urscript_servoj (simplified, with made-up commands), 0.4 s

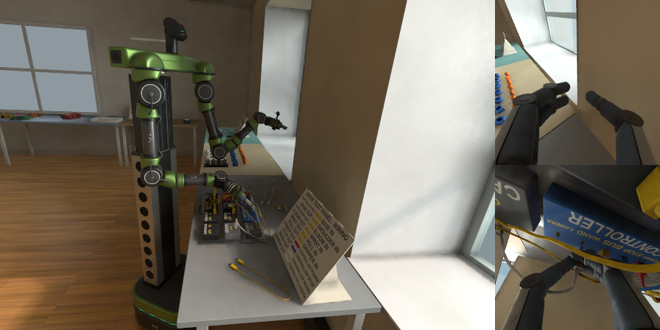R joints -43 -9 95 -60 -50 -64, 484 47 73, 52 40 -75, -78 58 -23, 0, tips 0 -10 144, 12 -1 144, -12 12 146. L joints 38 8 127 -1 -64 99, 469 635 432, 15 93 -34, 98 -19 -9, 23, tips 0 21 145, 12 -20 146, -12 -20 146. Torso joints 751. Base. Camera 896 -1112 738, -34 88 -32, 93 37 5
right: servoj([-0.7524, -0.1554, 1.6516, -1.0445, -0.8669, -1.1198])
right: rq_move(255)
right: set_thumb([0.000, -0.010, 0.144])
right: set_index([0.012, -0.001, 0.144])
right: set_middle([-0.012, 0.012, 0.146])
left: servoj([0.6590, 0.1419, 2.2174, -0.0092, -1.1127, 1.7317])
left: rq_move(208)
left: set_thumb([0.000, 0.021, 0.145])
left: set_index([0.012, -0.020, 0.146])
left: set_middle([-0.012, -0.020, 0.146])
set_torso([0.751])
set_base([0.000, 0.000, 0.0000])

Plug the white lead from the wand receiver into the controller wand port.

right: servoj([-0.7505, -0.1633, 1.6532, -1.0446, -0.8599, -1.1174])
right: set_thumb([0.000, -0.001, 0.141])
right: set_index([0.012, -0.004, 0.142])
right: set_middle([-0.012, -0.002, 0.140])
left: rq_move(207)
set_base([0.000, 0.000, -0.0002])
